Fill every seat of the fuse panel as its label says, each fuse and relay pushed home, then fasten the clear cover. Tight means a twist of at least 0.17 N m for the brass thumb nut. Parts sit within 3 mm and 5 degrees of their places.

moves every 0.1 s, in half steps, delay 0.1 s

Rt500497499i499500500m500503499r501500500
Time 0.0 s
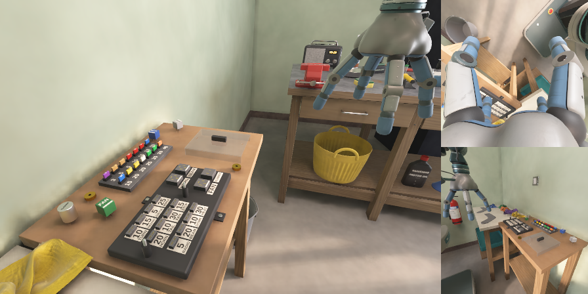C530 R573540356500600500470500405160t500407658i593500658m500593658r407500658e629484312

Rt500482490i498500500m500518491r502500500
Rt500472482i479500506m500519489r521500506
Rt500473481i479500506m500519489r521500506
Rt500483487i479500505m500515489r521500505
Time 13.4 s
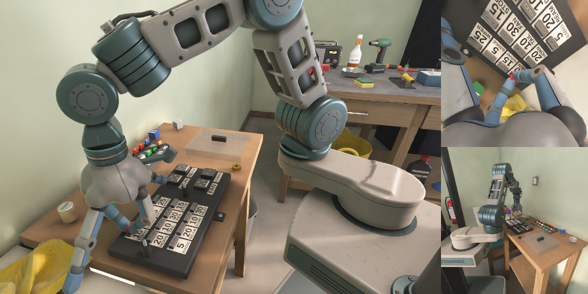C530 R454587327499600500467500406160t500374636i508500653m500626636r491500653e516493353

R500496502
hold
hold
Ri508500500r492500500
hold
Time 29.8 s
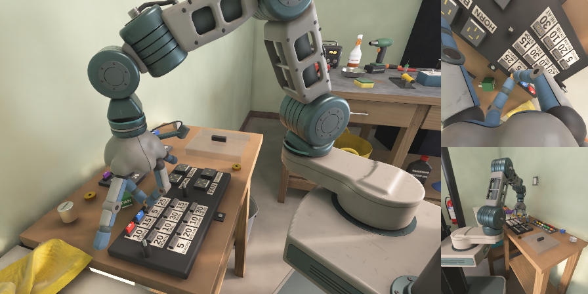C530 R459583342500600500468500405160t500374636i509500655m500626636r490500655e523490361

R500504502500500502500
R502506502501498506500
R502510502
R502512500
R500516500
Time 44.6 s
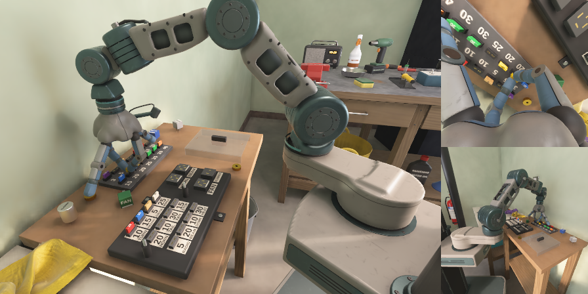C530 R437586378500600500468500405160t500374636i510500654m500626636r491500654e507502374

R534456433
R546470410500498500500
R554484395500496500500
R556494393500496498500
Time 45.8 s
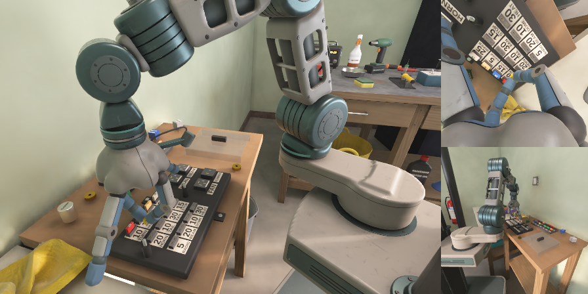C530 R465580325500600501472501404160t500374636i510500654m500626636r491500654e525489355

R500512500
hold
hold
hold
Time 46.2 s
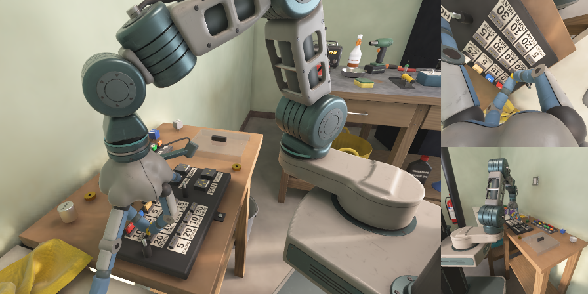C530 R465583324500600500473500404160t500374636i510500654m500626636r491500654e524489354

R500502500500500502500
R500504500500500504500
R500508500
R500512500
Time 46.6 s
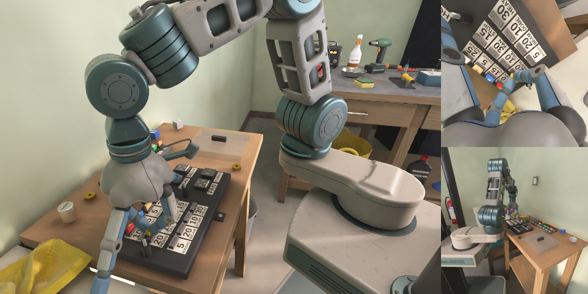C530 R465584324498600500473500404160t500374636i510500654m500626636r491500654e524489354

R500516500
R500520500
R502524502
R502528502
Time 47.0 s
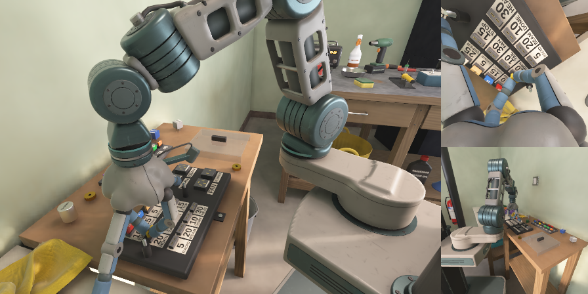C530 R465586324498600500473500404160t500374636i509500653m500626636r491500653e524490354

hold
hold
R500506500
R500496500
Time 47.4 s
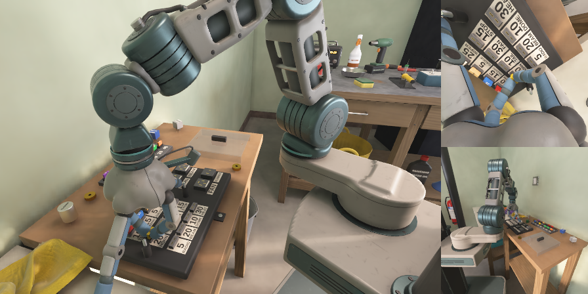C530 R465587324498600500473499404160t500374636i509500652m500626636r491500653e524490354

R500496500
hold
hold
R500498500i508500500r492500500
hold
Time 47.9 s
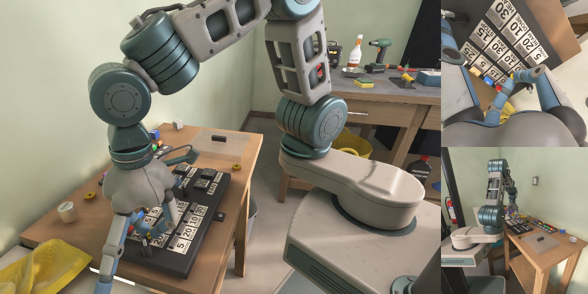C530 R465586324498600500473500404160t500374636i510500653m500626636r491500654e524490354

Ri508500500r492500500
Ri510500502r490500502
Ri504500503r496500503
Ri500500503r499500503
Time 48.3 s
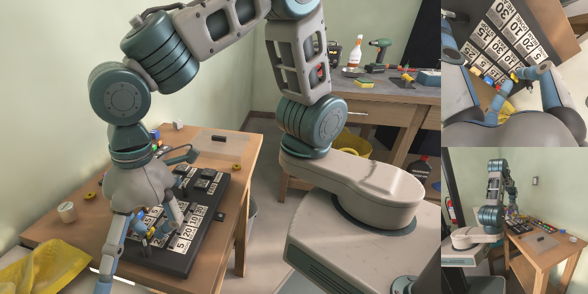C530 R465586324498600500473500404160t500374636i520500654m500626636r481500654e524490354

Ri497500502r502500502
Ri498500502
Ri499500501
Rr501500501
hold
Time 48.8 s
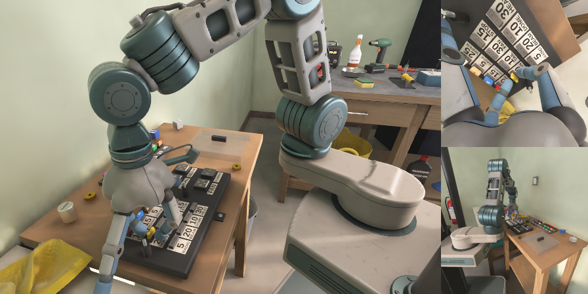C530 R465586324498600500473500404160t500374636i518500657m500626636r482500657e524490354

hold
R500488502
R498474504
R491454523
R481442547
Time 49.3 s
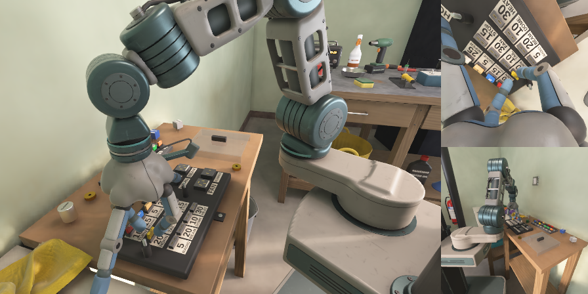C530 R465583325498600500473500404160t500374636i518500657m500626636r482500658e525489355

R468450584
R455468614500502500500
R449488631500504498500
R447498633
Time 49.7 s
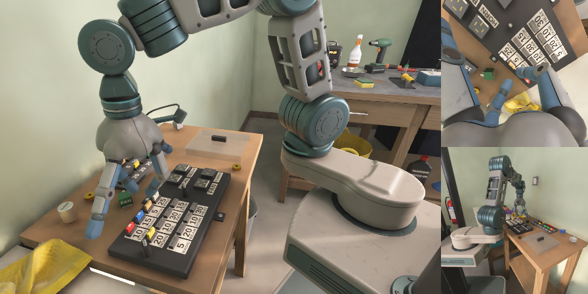C530 R457574343498600500472500404160t500374636i518500657m500626636r482500658e526488361

R449500631e467526546
R449500631502502500500
R449500633502504500500
R447502631500504500500
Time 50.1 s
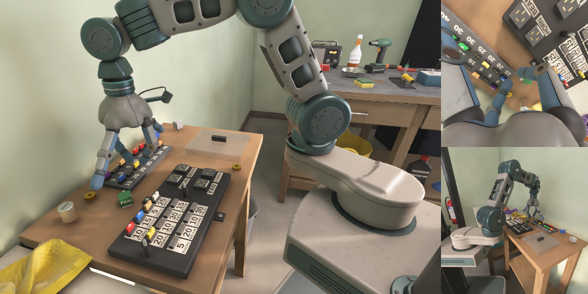C530 R447573371500600500471500404160t500374636i518500657m500626636r482500658e519493371

R447508629
R450514625500502500500
R460530600
R472542570502502502500
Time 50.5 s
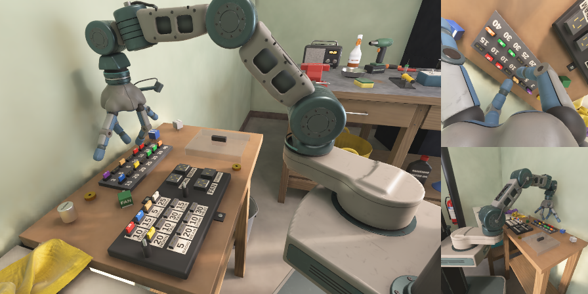C530 R436575398501600499469499405160t500374636i518500657m500626636r482500658e507502381

R484538534
R493526509
hold
hold
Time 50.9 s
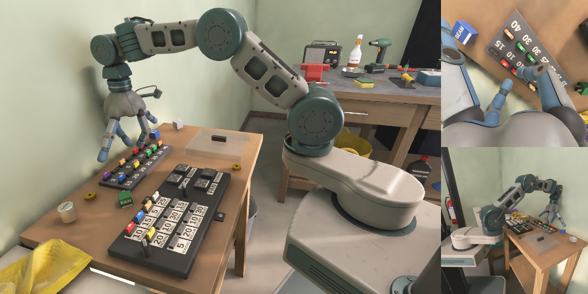C530 R433582405500600500469500405160t500374636i518500657m500626636r482500658e502509385

hold
hold
R500508500500502500500
R502516500
R502522500
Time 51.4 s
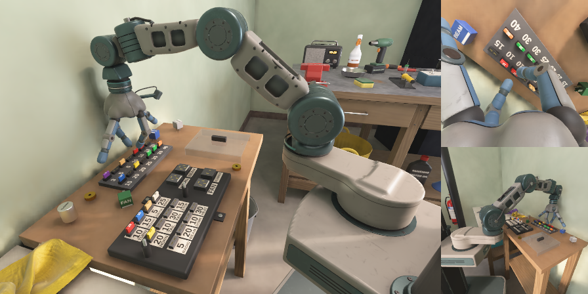C530 R433583404500600500468500405160t500374636i518500657m500626636r482500658e502508385

R500520500
R500516500
R500512500
hold
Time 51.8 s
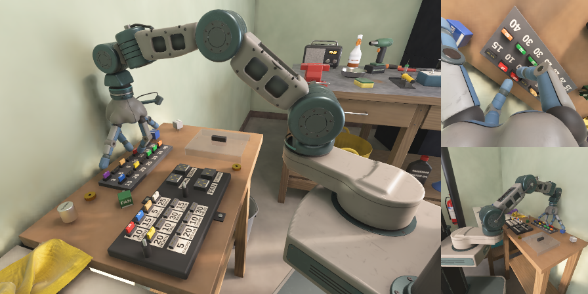C530 R433587404500600500468500405160t500374636i518500657m500626636r482500658e502509385

hold
hold
Ri484500493r518500491
Ri482500491
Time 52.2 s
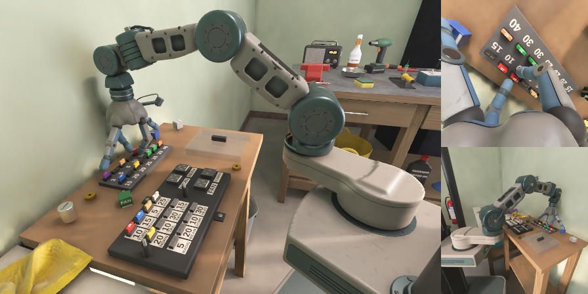C530 R433588404500600500468500405160t500374636i518500657m500626636r482500658e502509385

Ri482500490r518500490
Ri483500489r517500489
hold
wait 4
R500488500
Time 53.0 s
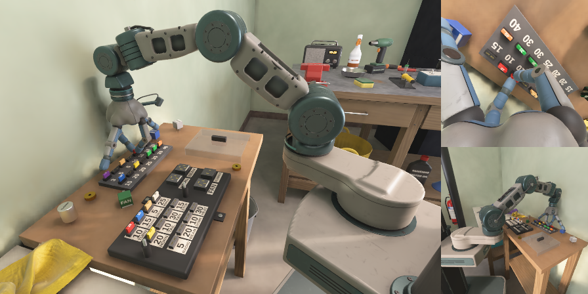C530 R433588404500600500468500405160t500374636i510500654m500626636r491500654e502509385

R502476496
R511462476
R522456451
R537464421
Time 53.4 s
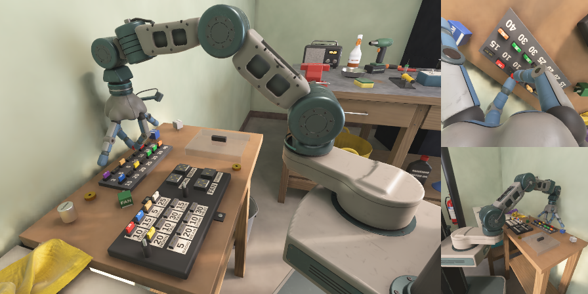C530 R435582401500600500468500405160t500374636i510500654m500626636r491500654e503507384

R548480398
R555492387
R554496383
R555498385
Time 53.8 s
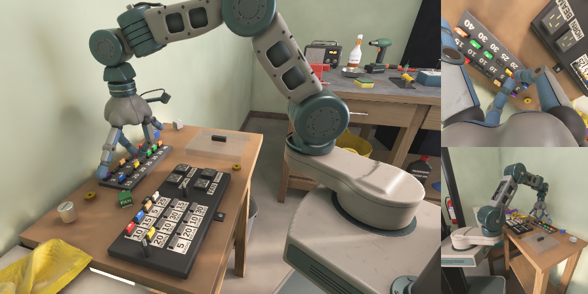C530 R445578380499600501468500405160t500374636i510500654m500626636r491500654e514497376

R554500383
R554500383
R554500383
R555502385
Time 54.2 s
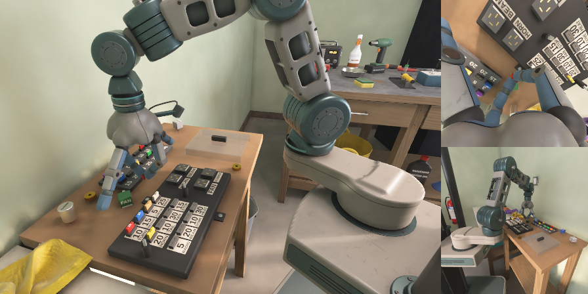C530 R456578356499600501468500405160t500374636i510500654m500626636r491500654e523490367

R551504389e521494471
R543512406500498498500
R534520431
R518522462
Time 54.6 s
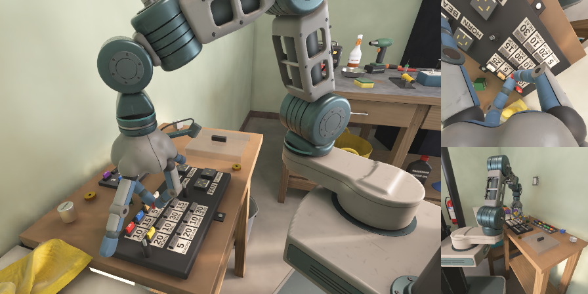C530 R466580334500600501468501405160t500374636i510500654m500626636r491500654e528488361

R505518487
R500512500
hold
hold
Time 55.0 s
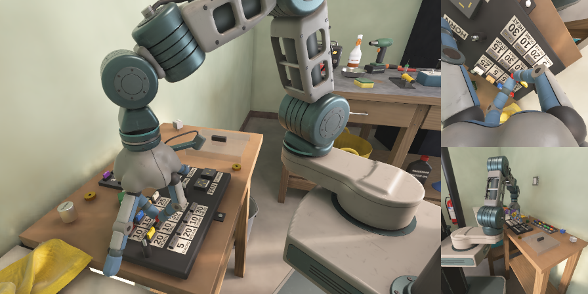C530 R468584331500600501468501405160t500374636i510500654m500626636r491500654e527489359

hold
hold
R498500500498500498500
R498502500498498496500
R498508502
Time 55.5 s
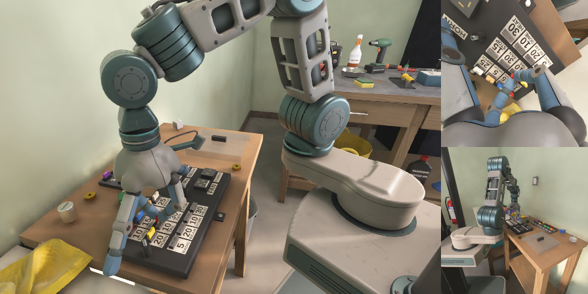C530 R468583331501600500468500405160t500374636i510500654m500626636r491500654e527489359

R500514500
R502516500
R502518500
R500524500
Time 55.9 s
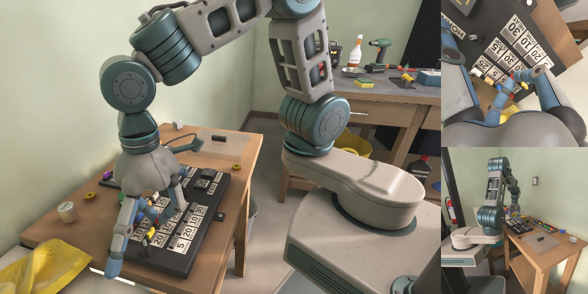C530 R467585331502600499469500405160t500374636i510500653m500626636r492500653e526489359

R500526502
R502524502
R500516500
R500506500
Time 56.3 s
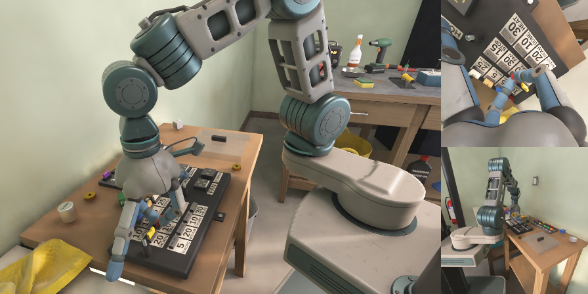C530 R467587331501600499469499405160t500374636i510500653m500626636r492500653e525490358

R500496500
R500494500
hold
hold
Ri502500498r497500499
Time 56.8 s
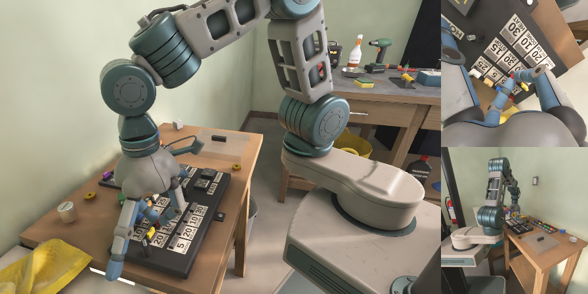C530 R467586331502600499469500405160t500374636i510500653m500626636r491500653e525490358

Ri508500500r492500500
Rr492500500
Ri508500500r492500500
Ri505500502r494500503
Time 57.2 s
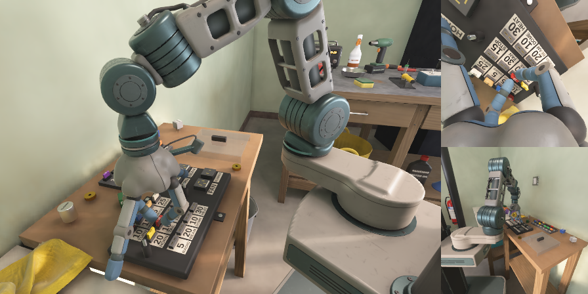C530 R467586331502600499469500405160t500374636i517500653m500626636r485500653e526489358

Ri501500503r497500503
Ri497500502r501500503
Ri498500502r501500502
Ri499500502
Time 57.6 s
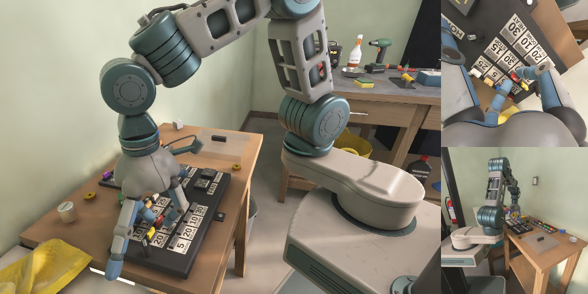C530 R467586331502600499469500405160t500374636i518500656m500626636r481500656e526489358

hold
hold
R502488502r501500500
R501474506
R491458525
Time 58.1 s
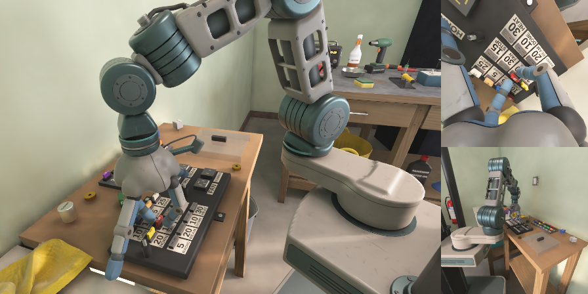C530 R468585331502600499469500405160t500374636i518500658m500626636r482500657e526489359

R482452554
R471460590
R462478619
R457492632502502502500
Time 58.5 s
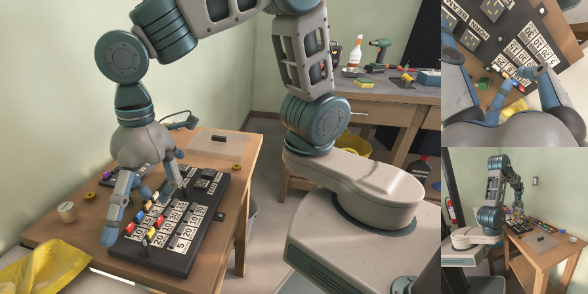C530 R464576342501600499469500405160t500374636i518500658m500626636r482500657e528488363

R458498634
R457500632
R455502632
R457504632
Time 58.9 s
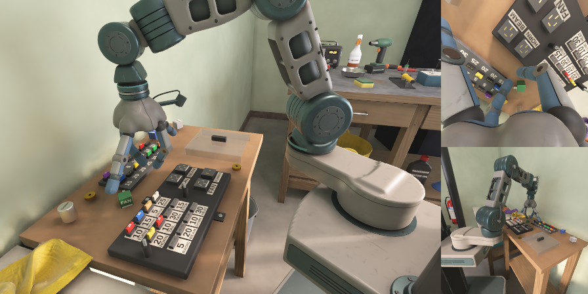C530 R455575370501600500469500405160t500374636i518500658m500626636r482500657e524491372

R459508628
R466522605
R473532576
R485530540
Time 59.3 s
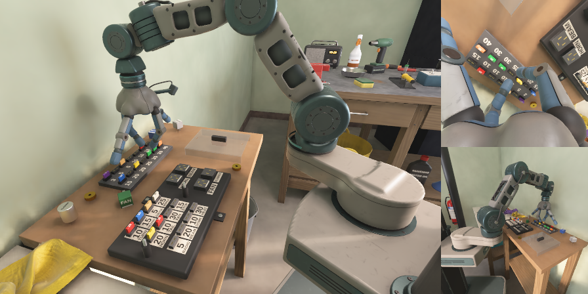C530 R447577396501600499469500405160t500374636i518500658m500626636r482500657e515498382

R493522513
R500512498
R500504496500500502500
hold
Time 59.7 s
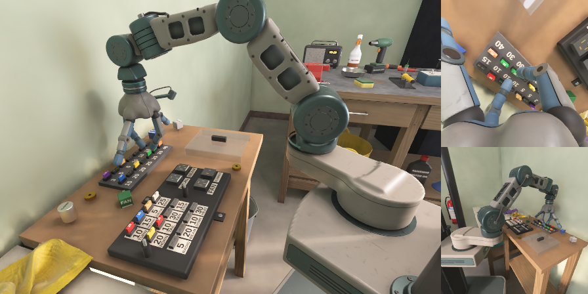C530 R445582401501600500469500405160t500374636i518500658m500626636r482500657e512500384

R500500500
hold
R502504500
R502512500
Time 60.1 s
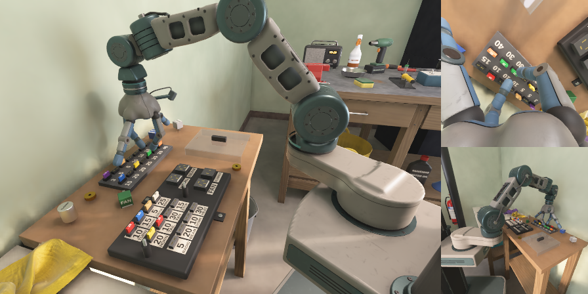C530 R445582401500600500469500405160t500374636i518500658m500626636r482500657e513500384

R500518500
R500522500500502500500
R500520500
R500514500
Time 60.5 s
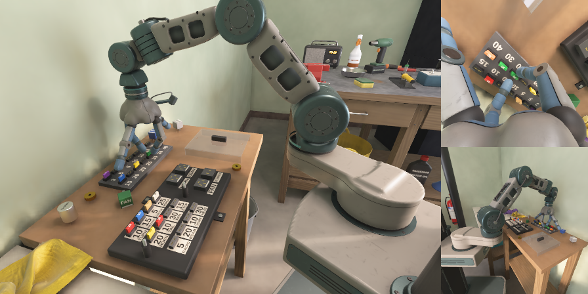C530 R445586400501600500468500405160t500374636i518500658m500626636r482500657e512501384

R500508500
hold
hold
hold
Ri483500492r518500491
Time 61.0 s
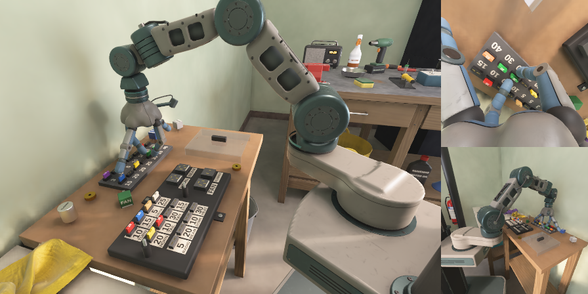C530 R445588400500600500468500405160t500374636i518500658m500626636r482500657e512502384

Ri482500490r518500490
Ri482500490r518500490
Ri483500489r517500489
Ri483500489
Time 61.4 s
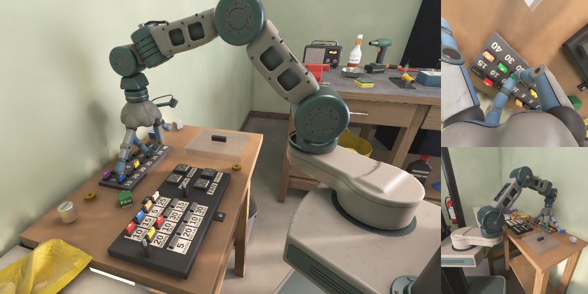C530 R445588401500600500468500405160t500374636i510500654m500626636r491500653e512501384

hold
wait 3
R500488500
R502474496
R509462477
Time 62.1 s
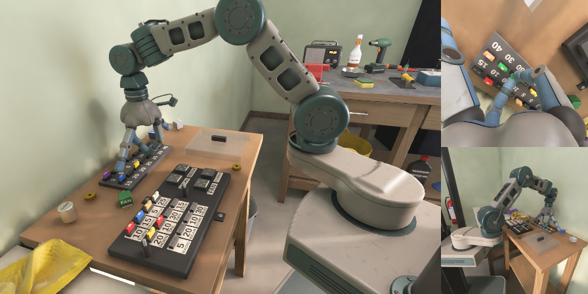C530 R445586400500600500468500405160t500374636i510500654m500626636r491500653e512501384

R520458451
R533466420
R542478396e548468462
R546490384e548472462
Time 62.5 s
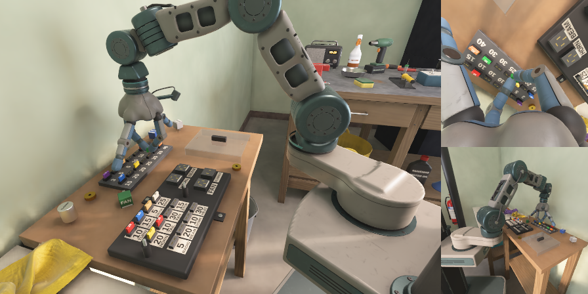C530 R450579388500600500468500405160t500374636i510500654m500626636r491500653e517496380

R548496381
R548500381500498498500
R548502381
R548502381
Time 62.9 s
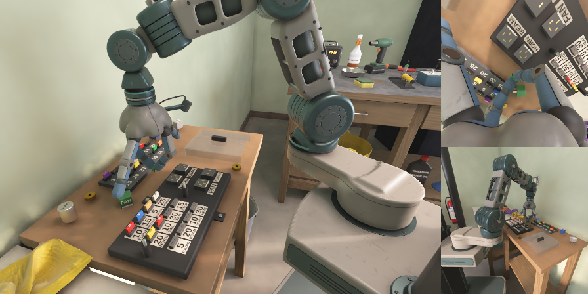C530 R460578364500600501468501405160t500374636i510500654m500626636r491500653e527490371

R547504386
R539512405
R528520428
R516522462
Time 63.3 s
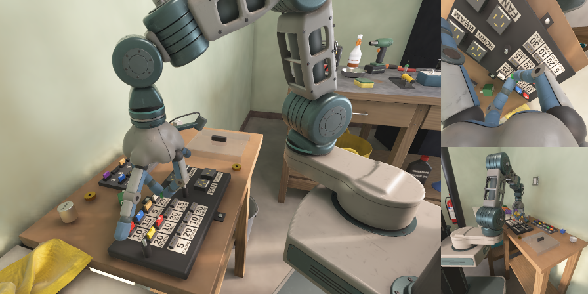C530 R469580342500600501468501405160t500374636i510500654m500626636r491500653e532487364

R507518487
R502510500
R500504502
hold
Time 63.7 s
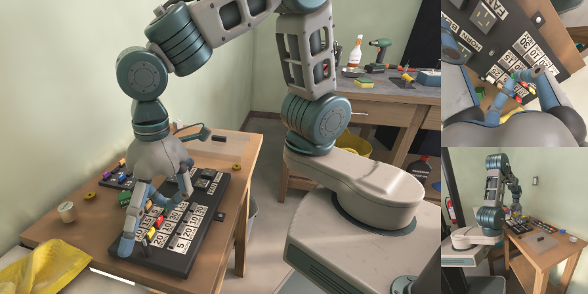C530 R470583339501600500468501405160t500374636i510500654m500626636r491500653e531488362

hold
R498502502498500498500
R498506500496498497500
R498510500
R500512502
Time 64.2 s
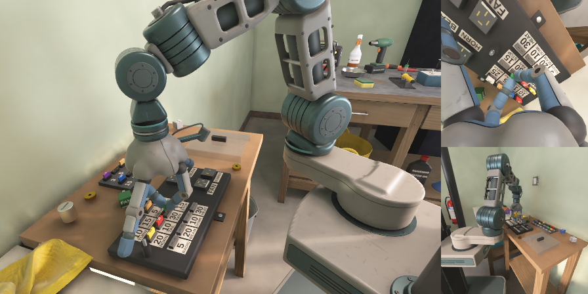C530 R470584339502600499469499405160t500374636i510500654m500626636r491500653e530488363

R500516500
R500520500
R500524500
R500526500
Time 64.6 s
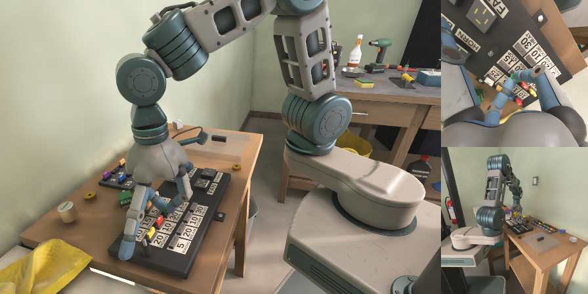C530 R470586339502600498469499405160t500374636i510500653m500626636r492500653e529488362

R500522502
hold
R502506500
R502496500
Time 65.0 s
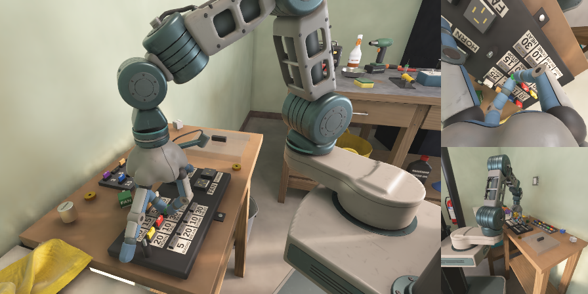C530 R470587339502600498469499405160t500374636i510500653m500626636r492500652e528489362

R502496500
hold
R500498502
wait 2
Ri508500500r492500500
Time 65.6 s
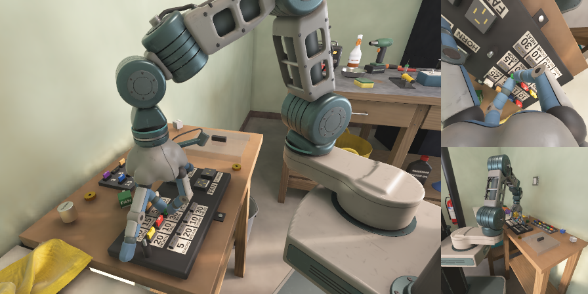C530 R470586339502600498469499405160t500374636i510500654m500626636r491500653e529488362

hold
Ri508500500r492500500
Ri508500501r490500502
Ri503500502r495500503
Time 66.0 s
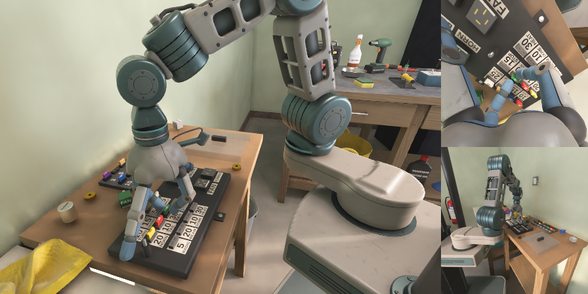C530 R470586339502600498469499405160t500374636i517500654m500626636r484500653e529488363

Ri500500503r499500503
Ri497500502r503500502
Ri498500502r502500502
hold
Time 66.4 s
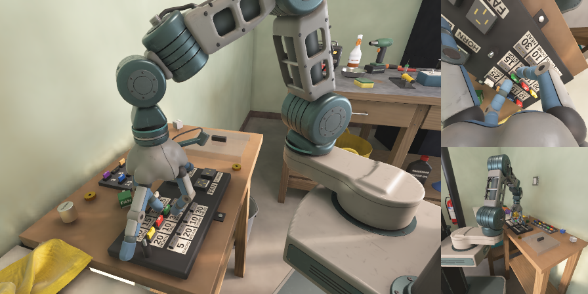C530 R470586339502600498469499405160t500374636i518500656m500626636r482500656e529488363

hold
hold
R500488498
R498474500
R487456512
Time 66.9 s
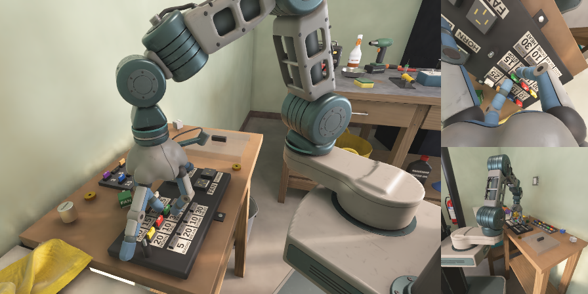C530 R470586339502600498469499405160t500374636i518500657m500626636r482500657e529488363

R473446525
R445452549
R424468570
R411486581502502502500
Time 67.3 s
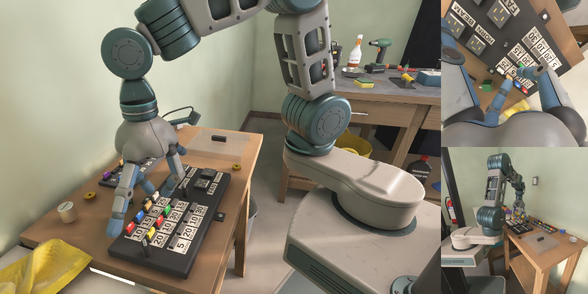C530 R464576344502600498469499405160t500374636i518500657m500626636r482500657e528488364

R407498582
R409506581502500504500
R413518579502500504500
R433532560
